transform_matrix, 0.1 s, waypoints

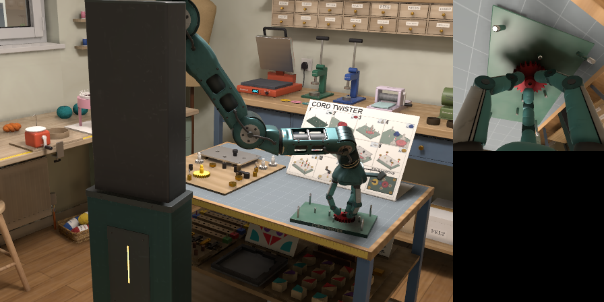R 351 -415 36, -2 1 -100, -97 26 2, 21, tips 0 -16 151, 17 10 151, -18 11 151. Base. Camera -1104 -643 651, 88 37 -29, 40 -92 2
matrix: -0.260 -0.965 -0.016 0.351 -0.965 0.260 0.006 -0.415 -0.002 0.017 -1.000 0.036; gripper: 0.021; thumb: 0.000 -0.016 0.151; index: 0.017 0.010 0.151; middle: -0.018 0.011 0.151
base: 0.000 0.000 0.000

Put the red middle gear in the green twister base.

matrix: -0.261 -0.965 -0.017 0.352 -0.965 0.261 0.007 -0.413 -0.002 0.018 -1.000 0.054; gripper: 0.025; thumb: 0.000 -0.019 0.151; index: 0.017 0.010 0.152; middle: -0.020 0.012 0.152
base: 0.000 0.000 -0.001
